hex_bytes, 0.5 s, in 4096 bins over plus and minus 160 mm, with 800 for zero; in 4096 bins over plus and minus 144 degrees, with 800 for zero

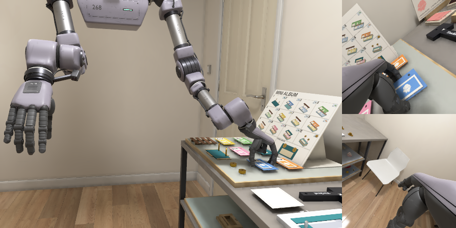R -287 162 602, 0 100 0, 23 0 -97, 96, tips 15 -12 123, 26 105 124, 5 106 125, -16 106 122, -40 102 103. L 345 318 961, 1 100 0, -98 1 -21, 56, tips 15 -10 124, 24 -82 125, 5 -81 125, -11 -40 60, -27 -38 55. Base. Camera 1154, 0 15 99, 100 -3 0

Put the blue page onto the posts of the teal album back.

8008008008008008000008008008008008008008008008008008008008008008007B283362080080080091E8008008008008008008008008007FF7F37ED7FF7F37DC800800800
